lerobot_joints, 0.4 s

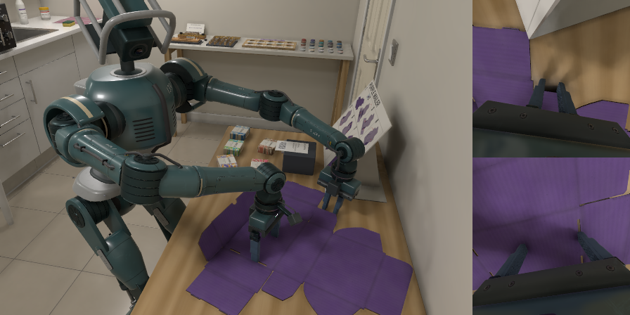R joints 93 16 -107 78 -84 75 -118, 513 -50 15, 1 0 -100, -1 -100 0, 100. L joints 84 15 -91 38 -89 90 -75, 608 191 16, -11 0 -99, 98 -14 -11, 24. Torso joints 312. Base. Camera 822 -729 706, -44 74 -50, 85 52 1
{"right_j1.pos": 92.7, "right_j2.pos": 15.7, "right_j3.pos": -106.6, "right_j4.pos": 77.6, "right_j5.pos": -84.2, "right_j6.pos": 75.0, "right_j7.pos": -118.5, "right_grip.pos": 91, "left_j1.pos": 83.8, "left_j2.pos": 15.2, "left_j3.pos": -90.8, "left_j4.pos": 38.4, "left_j5.pos": -89.1, "left_j6.pos": 90.0, "left_j7.pos": -74.9, "left_grip.pos": 22, "t1.pos": 312.5, "forward.pos": 0.0, "left.pos": 0.0, "turn_left.pos": 0.0}

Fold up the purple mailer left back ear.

{"right_j1.pos": 91.1, "right_j2.pos": 15.5, "right_j3.pos": -107.3, "right_j4.pos": 77.1, "right_j5.pos": -84.9, "right_j6.pos": 73.3, "right_j7.pos": -119.4, "right_grip.pos": 91, "left_j1.pos": 84.5, "left_j2.pos": 21.9, "left_j3.pos": -88.5, "left_j4.pos": 50.1, "left_j5.pos": -89.1, "left_j6.pos": 84.8, "left_j7.pos": -95.1, "left_grip.pos": 20, "t1.pos": 311.3, "forward.pos": -0.1, "left.pos": 0.0, "turn_left.pos": 0.0}
